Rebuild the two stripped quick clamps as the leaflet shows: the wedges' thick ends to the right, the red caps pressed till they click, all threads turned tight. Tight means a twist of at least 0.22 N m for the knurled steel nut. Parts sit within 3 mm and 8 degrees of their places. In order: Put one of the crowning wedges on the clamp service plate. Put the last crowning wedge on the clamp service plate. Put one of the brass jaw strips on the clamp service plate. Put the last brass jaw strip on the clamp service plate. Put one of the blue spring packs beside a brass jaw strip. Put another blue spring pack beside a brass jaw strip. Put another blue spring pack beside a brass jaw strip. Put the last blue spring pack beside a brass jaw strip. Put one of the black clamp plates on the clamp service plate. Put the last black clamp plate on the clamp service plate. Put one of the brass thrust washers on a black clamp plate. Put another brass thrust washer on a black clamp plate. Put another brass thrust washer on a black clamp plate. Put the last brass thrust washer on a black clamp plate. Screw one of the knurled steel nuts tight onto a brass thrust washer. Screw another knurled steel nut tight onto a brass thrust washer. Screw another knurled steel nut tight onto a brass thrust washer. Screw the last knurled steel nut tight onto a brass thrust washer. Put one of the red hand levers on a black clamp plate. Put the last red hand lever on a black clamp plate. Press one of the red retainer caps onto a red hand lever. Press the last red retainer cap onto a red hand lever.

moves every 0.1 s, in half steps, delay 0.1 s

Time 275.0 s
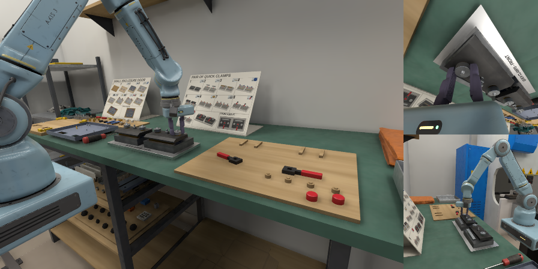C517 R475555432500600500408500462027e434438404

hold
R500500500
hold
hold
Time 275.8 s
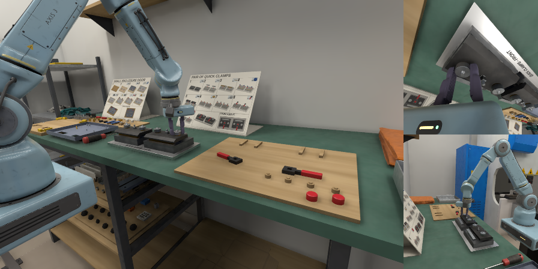C517 R474555432500600500405500470026e434438405

hold
R500500502500514500500
R500500502500524500500
R500500502500518500500
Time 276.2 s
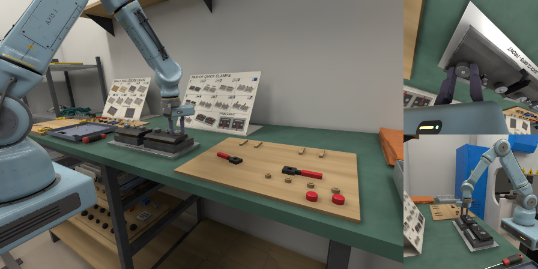C517 R475555432500600500402500478026e434438405

hold
hold
R498500502500512500500
R497500504500524500500
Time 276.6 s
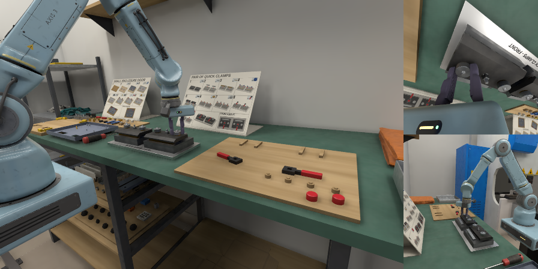C517 R475555432500600500401500485025e433438406

R498500502500520500500
hold
R498500500
hold
R498500500500504500500
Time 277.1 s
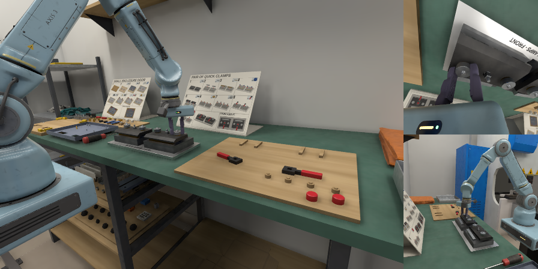C517 R475555433500600500400500495025e432438407

R498500502500514500500
R498500502500524500500
R498500502500520500500
hold
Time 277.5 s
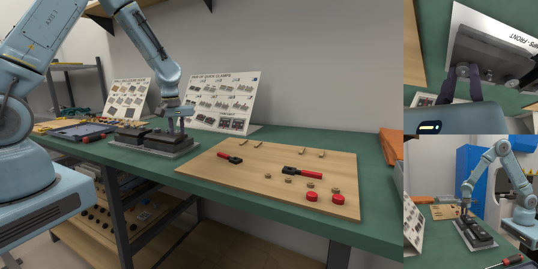C517 R475555433500600500400500505025e432439408

hold
R498500500500502500510
hold
hold
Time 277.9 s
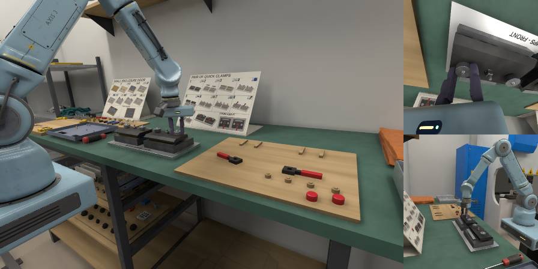C517 R474555433500600500400500507028e432439408

hold
hold
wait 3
R498486500
R498470500500502500503
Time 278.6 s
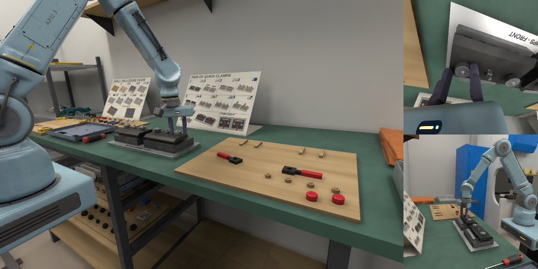C517 R474555433500600500400500508035e431439408

R507456493500510500503
R520456487500520502503
R534468481500540502500
R541486477500558500500
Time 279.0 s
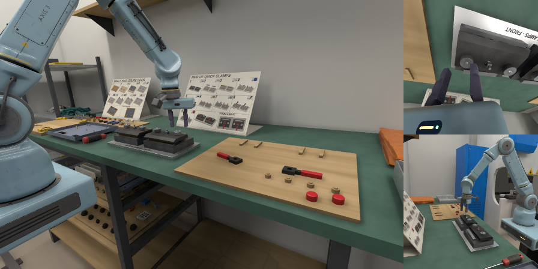C517 R476547432500600500401500515038e428435405

R547496474500566500500
R552500470500568500500
R554500471500568500500
R552500470500568500500e519518518
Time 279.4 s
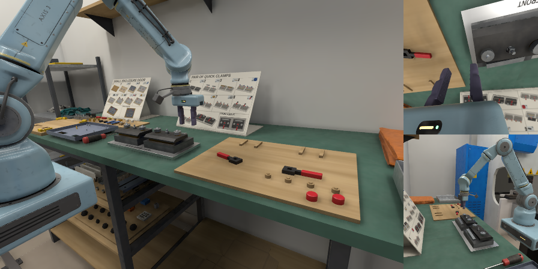C517 R486545426500600500419500559038e431437406

R552500468502568500500e519520520
R552500468502568500500e522522516
R552500470500568500500e524524514
R552500470500568500500
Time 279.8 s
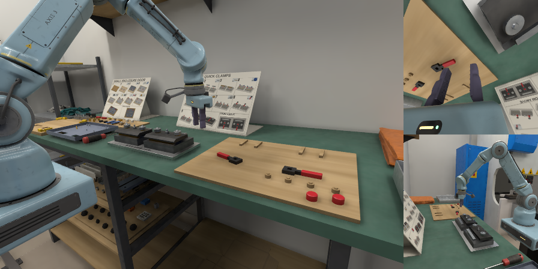C517 R497545419500600501459499591038e435441410

R552502470500568500500
R552500468500568500500
R552500468500568500500
R552502470500566500500
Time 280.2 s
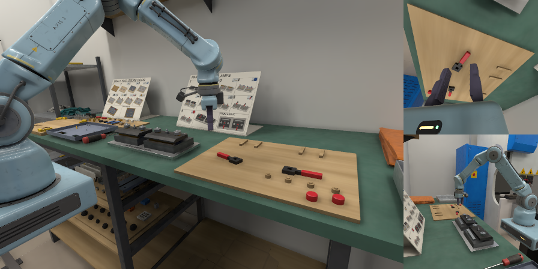C517 R509545413500600500510500599038e441447413

R550504472500568500500
R545510473500568500500
R539518476500562500500
R534530481500552500500
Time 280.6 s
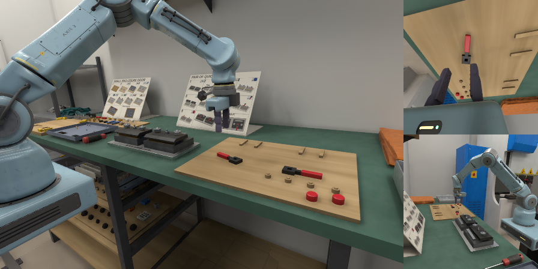C517 R519546406500600500558500581038e448455416

R527554486500530500500
R518572489e537548510
R509564493e527538509
R502546498e515524507
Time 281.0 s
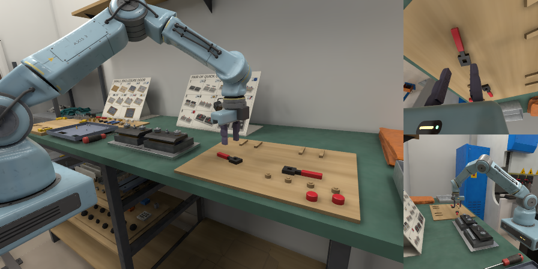C517 R525557403499600500577501564038e456465419

R500522500e508512503
hold
R500500500
hold
R500502498
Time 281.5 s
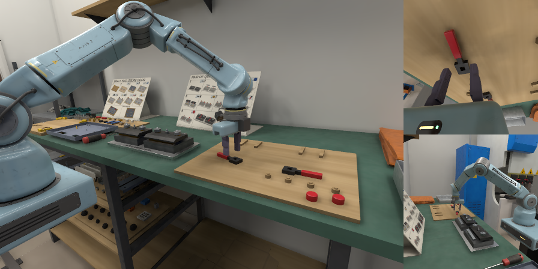C517 R525563403500600500576500565038e458468419

R504504490502502500500
R505510483
R505516481500502498500
R504520487500502498500
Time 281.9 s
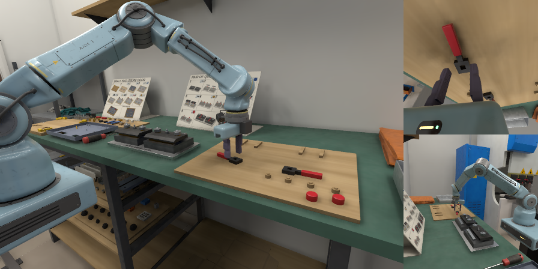C517 R526565400500600500577500564038e459469418

R503520494
R503520496
R500512500
R498504500
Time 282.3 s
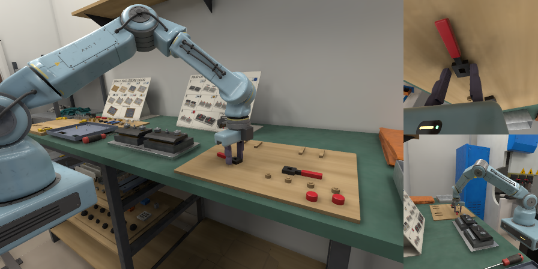C517 R527569399500600501577499563038e461471418

hold
hold
R500500500500500500484
hold
hold
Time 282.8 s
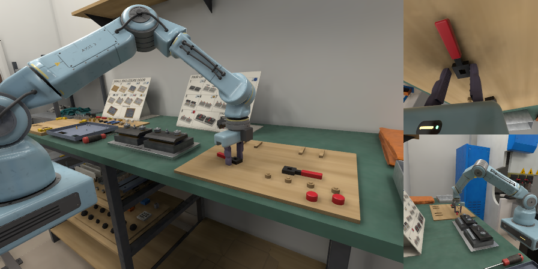C517 R527569399501600501577499563038e461471418

hold
hold
hold
R500500500500500500492
hold
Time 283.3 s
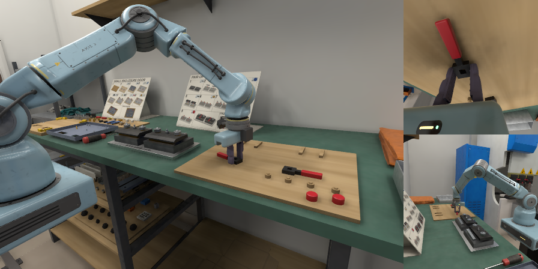C517 R527569399500600501577499563027e461471418

hold
hold
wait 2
R500482500
R498462500
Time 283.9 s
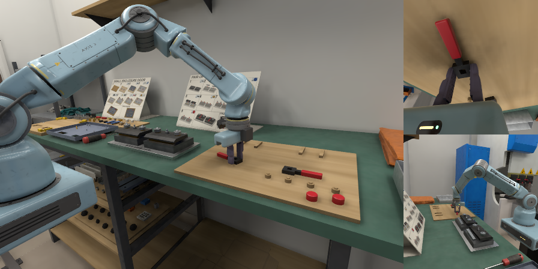C517 R527569399500600501577499563027e461471418

R496434501
R493418505
R482422513500496502500
R470438521500488502500
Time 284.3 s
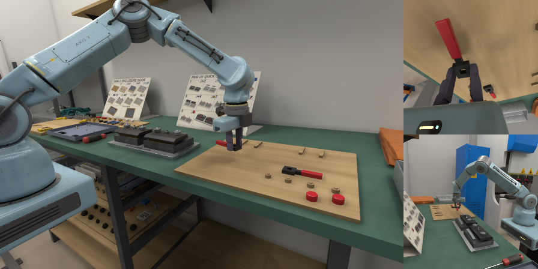C517 R526556399501600501577499563027e456463416

R459458527500478500500
R452472532500468500500
R442486541500464500500
R436494544500464500500
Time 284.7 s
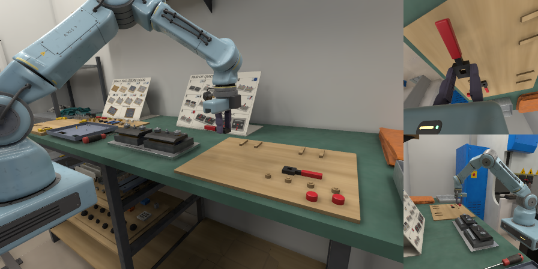C517 R517546405500600501566499575027e447454416

R431498547500464500500e447470511
R433498547500464500500
R433498547500464502500
R431498547500464502500
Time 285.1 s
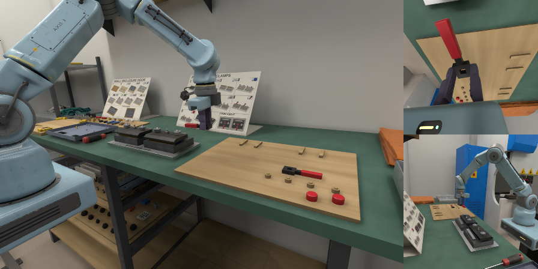C517 R503545415500600501544499590027e436447418

R431498547500464500500
R431498547500464500500
R431498545500464500500
R433500545500464500500
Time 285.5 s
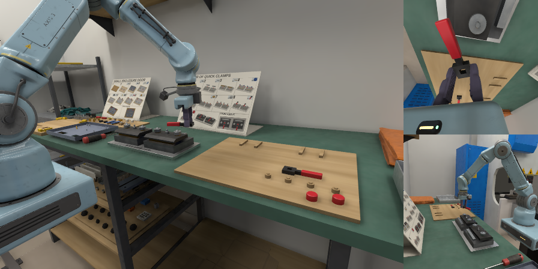C517 R488545425500600501517499599027e425441417

R431498547500464502500
R431498547500464502500
R431498547500464500500
R433498547502464500500
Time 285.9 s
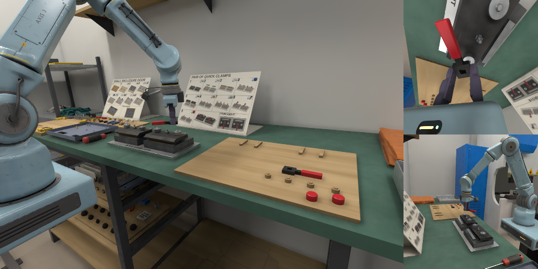C517 R473545435499600501489499599027e417437417

R431498547502464500500
R431498547500464500500
R431498547500464500500
R431498547500464500500e462496506
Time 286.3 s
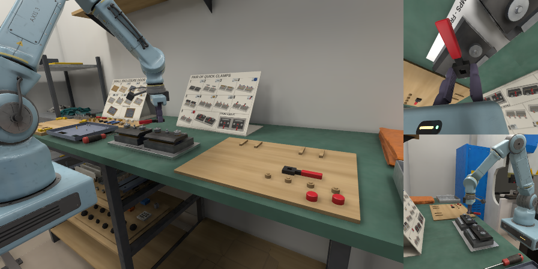C517 R458544446499600501463498593027e409435416

R433498545500464500500
R431498547500464500500
R433498547500464500500
R431498547502464500500
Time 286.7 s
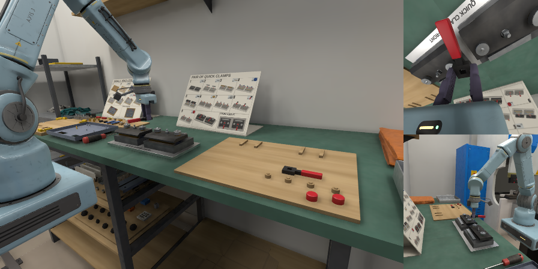C517 R444544456499600501439498579027e402434417

R433500545500464500500
R440502540500466500500
R456508529500476502500
R475510518500488502500
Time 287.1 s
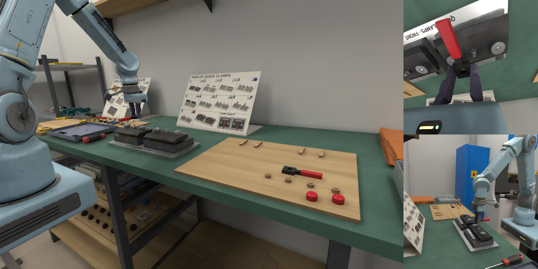C517 R429544466499600501420498560027e397434419

R488508508500496500500
hold
hold
hold
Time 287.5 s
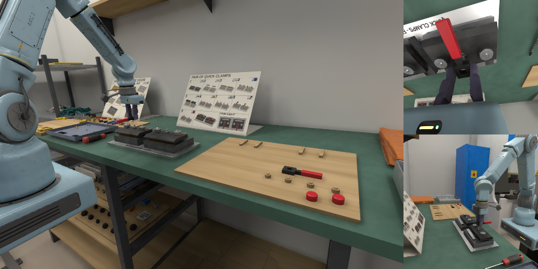C517 R426546468498600501417498555027e396435420

R502512500500500498500
R502526498498500498500
R502534498498502498500
R504530499498502498500
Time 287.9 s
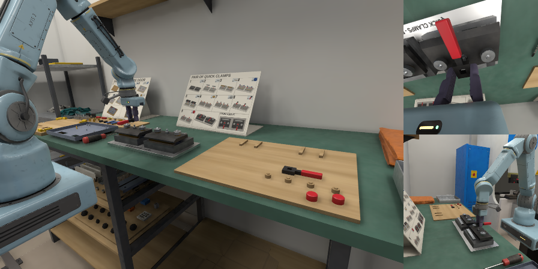C517 R426548468499600500417499555027e396436422

R502524498
R500518500
R500516500
R500516500
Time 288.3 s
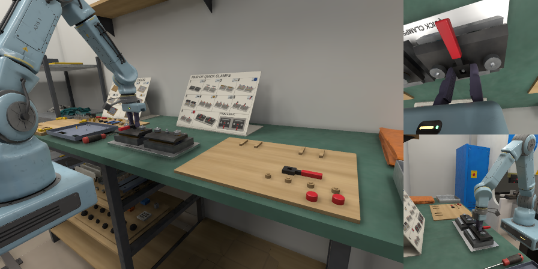C517 R426554468500600500417500556027e397439426

hold
R500502500
hold
hold
R500500500
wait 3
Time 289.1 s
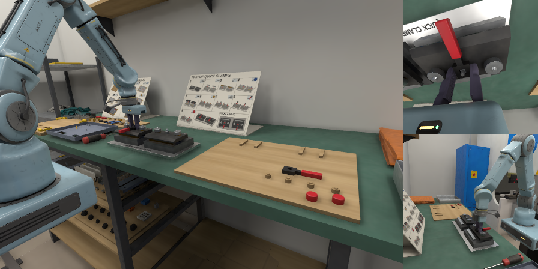C517 R426556468500600500417500556027e397440427

R500500500500500500510
R500500500500500500506
hold
hold
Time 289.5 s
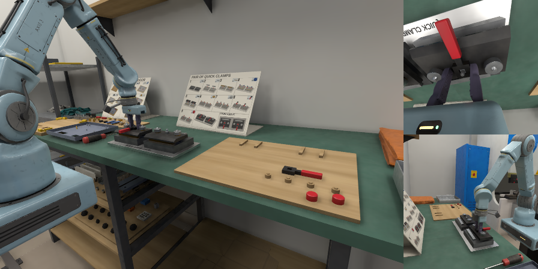C517 R426556468500600500417500556033e397440427

hold
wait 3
R500486500
R502468498500498500504
R514452488500494500500
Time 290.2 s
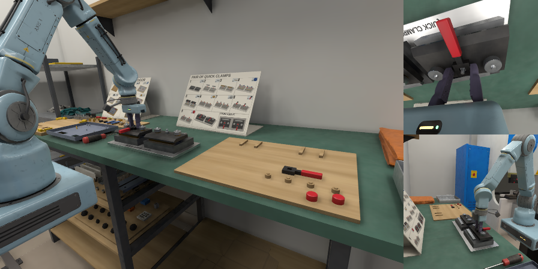C517 R426554468500600500417500556033e397439426

R532448477500488500500
R558464457500480500500
R579488443500474500500
R588500436500470500500
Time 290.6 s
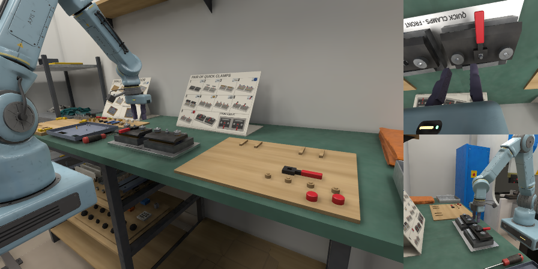C517 R436545461500600500411500546037e400434418

R589500434500468498500
R589500434500470498500
R588500436500470500500
R588500436500470500500
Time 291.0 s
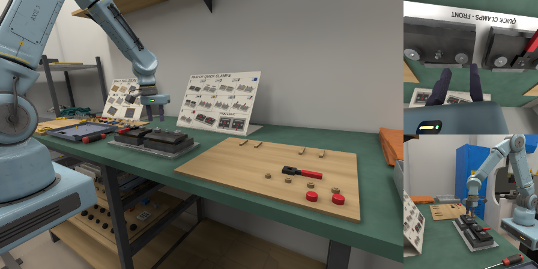C517 R455545447500600500403500524037e412433411

R589500434500468500500
R589500434498468498500
R591500434498470498500
R588500436500470500500e551512474
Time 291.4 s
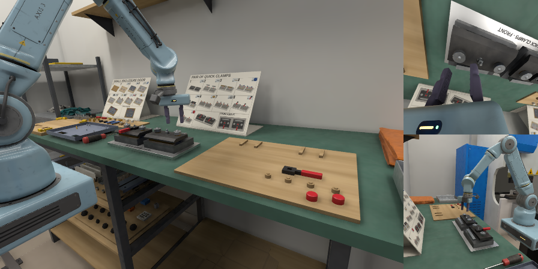C517 R474545432500600500400500500037e425434405

R589500434500470500500
R587500434500470498500
R589500434500468498500
R588498436500470500500
